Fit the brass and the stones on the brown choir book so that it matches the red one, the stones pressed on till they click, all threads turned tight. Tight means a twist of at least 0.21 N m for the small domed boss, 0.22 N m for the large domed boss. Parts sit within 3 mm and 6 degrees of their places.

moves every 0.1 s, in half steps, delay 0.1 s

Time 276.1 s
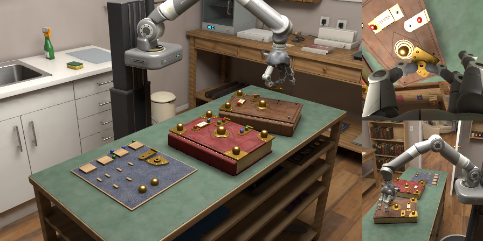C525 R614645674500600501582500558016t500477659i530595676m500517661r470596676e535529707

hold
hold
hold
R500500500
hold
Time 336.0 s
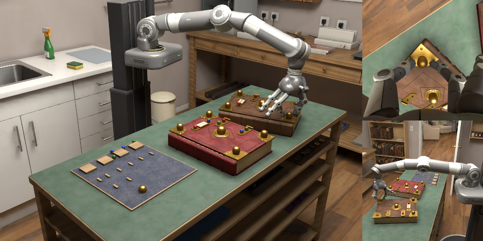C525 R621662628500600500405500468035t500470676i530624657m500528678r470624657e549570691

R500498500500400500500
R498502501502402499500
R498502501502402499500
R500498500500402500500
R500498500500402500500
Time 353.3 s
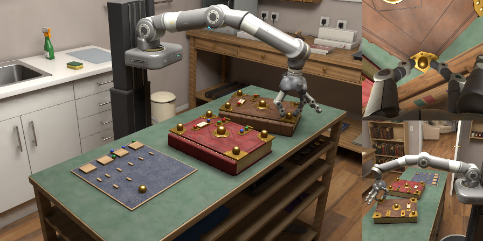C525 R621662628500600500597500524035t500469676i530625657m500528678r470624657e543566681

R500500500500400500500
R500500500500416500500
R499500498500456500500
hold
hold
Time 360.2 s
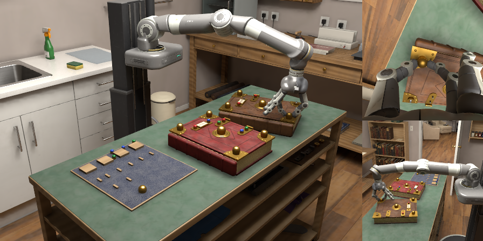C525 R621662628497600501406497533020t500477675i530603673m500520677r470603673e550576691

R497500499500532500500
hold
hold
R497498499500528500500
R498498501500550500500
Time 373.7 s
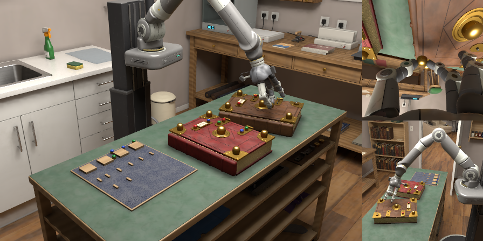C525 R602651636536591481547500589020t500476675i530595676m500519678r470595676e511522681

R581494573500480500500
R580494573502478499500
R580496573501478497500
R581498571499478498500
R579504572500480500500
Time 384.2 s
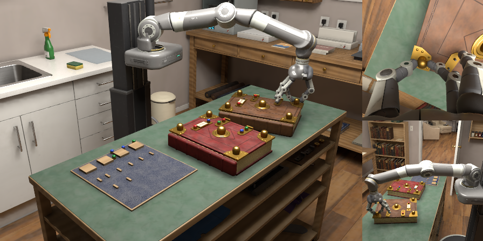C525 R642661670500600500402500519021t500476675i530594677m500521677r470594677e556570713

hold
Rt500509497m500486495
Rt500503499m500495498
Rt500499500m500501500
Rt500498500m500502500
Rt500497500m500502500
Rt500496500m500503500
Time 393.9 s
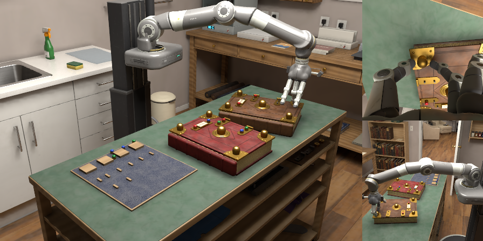C525 R642661670500600500453500412035t500470675i530620661m500528678r470624657e555567710

R499500498500396500500i500503497
R500500500500396500500i500503497
R500500500500396500500i500503497
R500498500500398500500i500503497r500500499
R500498500501400502500
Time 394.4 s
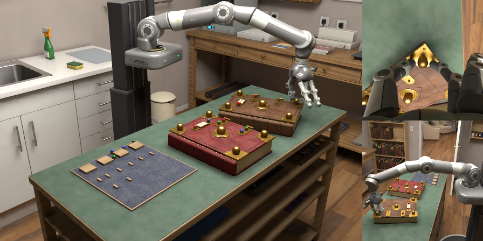C525 R642662670501600500548499413035t500470675i530617664m500528678r470624657e553566706

R499500498501400502500i500505496r500501499
R500502500500402500500
R500500500500402500500
R498498501500400500500i500505496
R500500500500400500500i500504496
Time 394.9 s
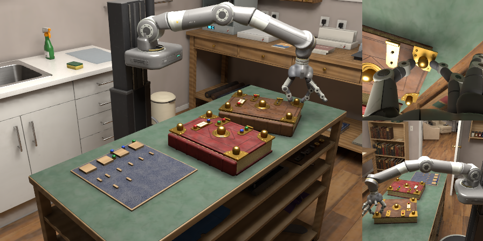C525 R642662670500600500599500489035t500470675i530621661m500528678r470625656e552566702

R500498500500402500500
R500500500500402500500i500504496
R500500500500400500500
R498500501500400500500
R498500501500402500500
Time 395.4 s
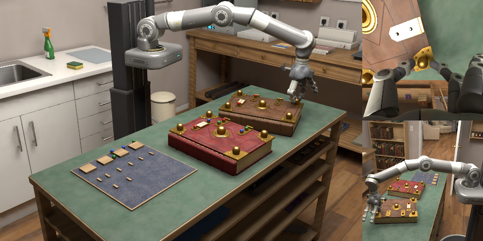C525 R642662670500600500566500575035t500470675i530621660m500528678r470625657e551566699

R500498500500422500500
R500500500501460502500
hold
hold
hold
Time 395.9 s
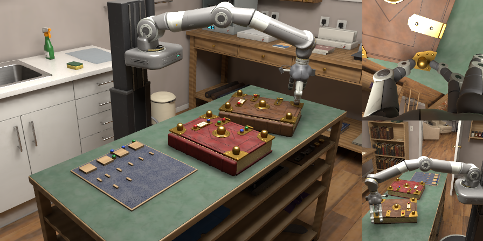C525 R642661670500600500526500597035t500470675i530621660m500528678r470625657e551567697

Rt500504500i500504497m500496500
hold
Rm500496500
Rt500501500m500500501
Rt500503500i500499501m500495499r500498502
Rt500501500i500500499m500498500r500499500
Rt500503499i500499501m500495498r500499501
Rt500508498i500494505m500487496r500495504
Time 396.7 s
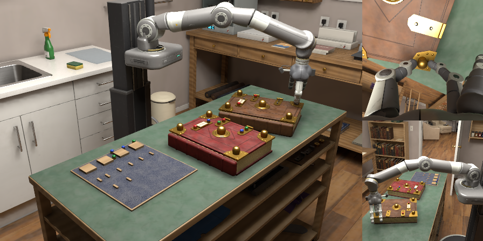C525 R642662671499600500526500596025t500474675i530623658m500523678r470623658e551567697

Rt500513496i500492506m500480493r500492506
Ri500492506m500480493
R500498500500504500500t500513495i500492506m500480492r500492506
R500500500500514500500t500513496i500492505r500492505
R499500498500536500500i500492505m500481493r500492505
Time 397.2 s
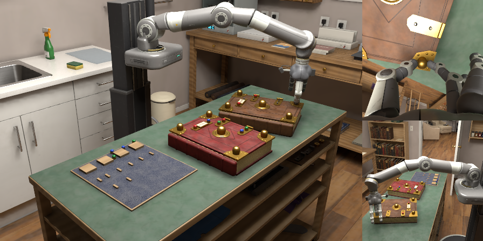C525 R642662671499600500529500596021t500476675i530614665m500521677r470614665e551567697

R499500498500570500500t500512496i500492505r500492505
R500500500500594500500i500492505m500482493r500493504
R500500500500602500500t500510497i500492504m500483494r500493504
R499500498500604500500t500509497i500491504m500485495r500493504
R499500498498604501500t500508497i500493504m500486495r500494503
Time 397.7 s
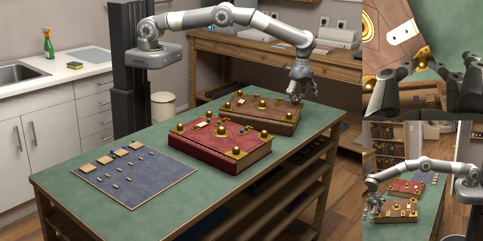C525 R642662671500600501587500549021t500476675i530601673m500521677r470603672e551567699

R499500498498602501500t500507498m500487496r500494503
R499500498500602500500i500497502r500495503
R497500499500604500500t500506498m500488496
R497500499500604500500m500489496
R497500499500602500500t500505499m500490497
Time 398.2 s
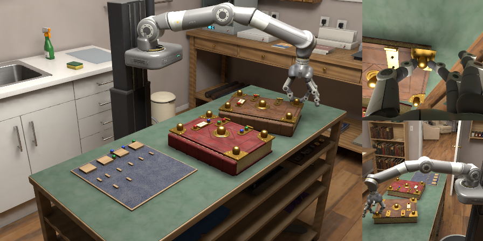C525 R643662671500600500589500454022t500476675i530595676m500522678r470595676e553567703

R497500497500602500500
R497502499500602500500m500491497
R497502499500604500500t500504498
R496502499500604500500t500503499i500501499m500493498r500501499
R496502499500602500500i500504498m500495499r500504498
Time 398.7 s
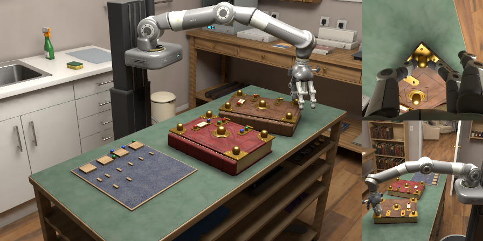C525 R642662670501600500511500401022t500475676i530595676m500521678r470595676e554567706

R498500501500602500500t500505499i500505497m500493498r500505497
R498502501500602500500t500506498i500502499m500490497r500502499
R498502501500602500500i500499501m500491497r500499501
R498502501501604502500i500497502r500497501
R498502501501604502500t500505498i500499501m500493498r500499501
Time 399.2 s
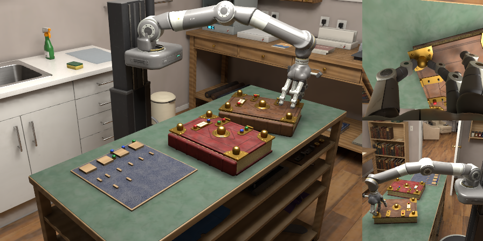C525 R642662670501600500424500435022t500475676i530598675m500521678r470598675e555567710

R498502501500602500500i500501499m500494498r500501499
R498502501500602500500t500506498m500493498
R498502501498602501500t500508498i500500499m500490497
R500502500498584501500t500510497i500499501m500488496r500499501
R499500498500542500500i500498501r500498501
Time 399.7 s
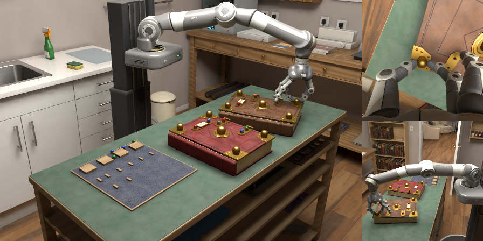C525 R642662670500600500404500526022t500475676i530597675m500520678r470598674e556569714

Rt500509498m500489497
Rt500508498i500498501m500490497r500498501
Rt500507498m500491497
Rt500504499m500495499
Rt500501500i500501500m500499500r500501500
R498502501t500499500m500501500
Rt500497500m500502500
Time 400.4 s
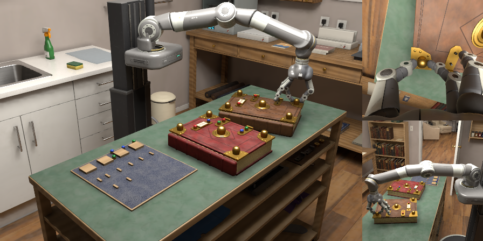C525 R642662670500600500407500536023t500474676i530596676m500521678r470596676e556570714

Rt500496500m500504500
Rt500495500i500506497m500506500r500506497
Ri500516491r500516491
Rt500498500i500520487r500517490
Ri500519487r500516489
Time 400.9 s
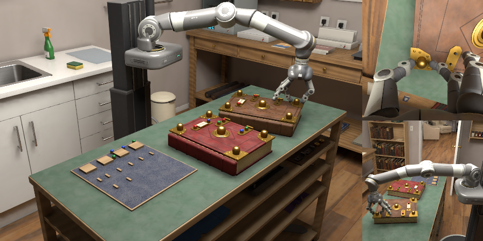C525 R642662670500600500407500536035t500469676i530606671m500527678r470607671e556570714

Ri500513490m500501500r500513490
R500498500500480500500t500501500i500508493r500510492
R500498500500440500500i500504496r500507494
R501500497500410500500i500503498
R499500498500400500500
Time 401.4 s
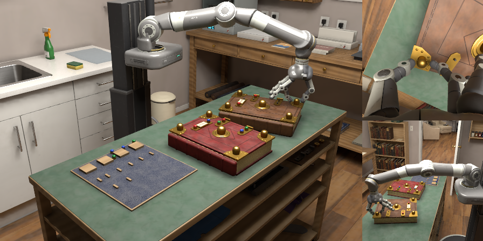C525 R642662670500600500400500507036t500469676i530623658m500528678r470623658e556569714

R500500500500398500500
R501500502500396500500
R500500500500398500500
R499498498503398501500
R500498500503398501500
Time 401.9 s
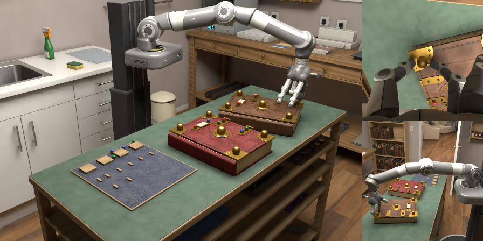C525 R642662670500600500439500421035t500470676i530625657m500528678r470624657e555567710

R500500500500398500500
R500500500500398500500
R500500500500398500500
R500500500500398500500
R500500500500398500500
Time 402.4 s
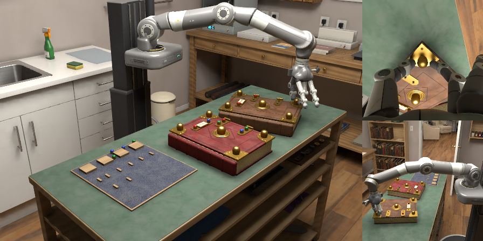C525 R642662670500600500532500405035t500470676i530625657m500528678r470624657e554567706

R500500500500398500500
R500500500500398500500
R500500500500398500500
R500498500500398500500
R498498501501400502500
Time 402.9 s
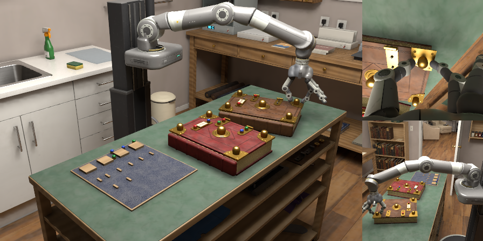C525 R642662670500600499597500475035t500470676i530625657m500528678r470624657e553566703

R498500501501400502500
R500500500500398500500
R500500500500398500500
R500500500500398500500
R500500500500398500500
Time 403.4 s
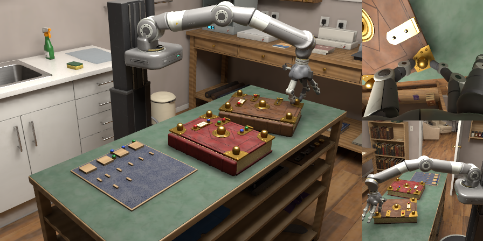C525 R642662671500600500575500566035t500470676i530625657m500528678r470624657e551566699

R500500500500398500500
R498500501500410500500
R498500501500450500500
hold
hold
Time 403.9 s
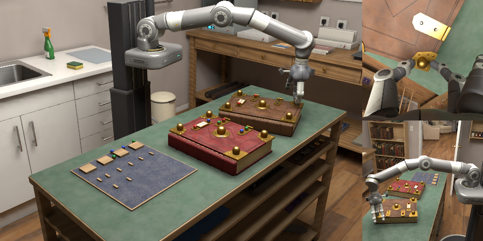C525 R642662671501600500513500599035t500470676i530625657m500528678r470624657e550566697

Rt500503500m500498500
Rt500506500m500495500
Rm500495500
Rt500501500m500499500
Rt500505498i500499501m500494498r500498502
R500500500t500510496i500495504m500486495r500493506
